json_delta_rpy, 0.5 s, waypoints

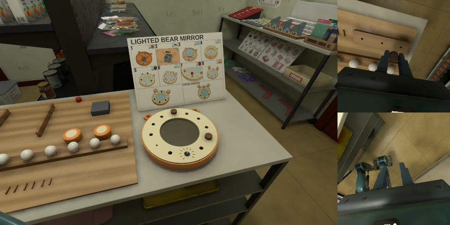R 316 -316 158, 0 0 -100, -6 -100 0, 30. L 106 638 87, 1 0 -100, -51 86 -1, 23. Base. Head 17 39. Camera 111 25 449, 74 23 -63, 30 -96 0

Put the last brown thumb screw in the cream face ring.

{"right": {"position": {"x": 0.1, "y": 0.0, "z": -0.3}}, "left": {"position": {"x": 129.5, "y": -144.1, "z": 8.2}, "rotation": {"roll": -0.4, "pitch": 0.5, "yaw": 20.5}, "grip": 0.14}, "head": {"pan": -0.1, "tilt": 0.0}}
